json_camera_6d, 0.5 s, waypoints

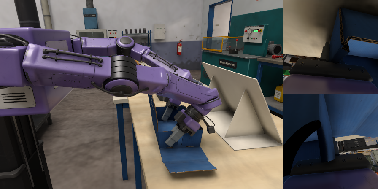R 103 174 676, -63 76 17, 12 31 -95, 6. L 113 113 897, -40 88 26, 6 31 -95, 14. Base. Camera 413, -4 -95 -31
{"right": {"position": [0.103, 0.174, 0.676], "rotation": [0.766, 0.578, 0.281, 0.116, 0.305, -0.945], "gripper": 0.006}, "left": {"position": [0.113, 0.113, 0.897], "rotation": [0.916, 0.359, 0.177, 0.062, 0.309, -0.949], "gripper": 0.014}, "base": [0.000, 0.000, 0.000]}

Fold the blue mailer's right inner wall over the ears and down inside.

{"right": {"position": [0.109, 0.182, 0.678], "rotation": [0.807, 0.521, 0.277, 0.130, 0.300, -0.945], "gripper": 0.004}, "left": {"position": [0.110, 0.111, 0.897], "rotation": [0.898, 0.401, 0.184, 0.057, 0.307, -0.950], "gripper": 0.013}, "base": [0.000, 0.000, -0.001]}
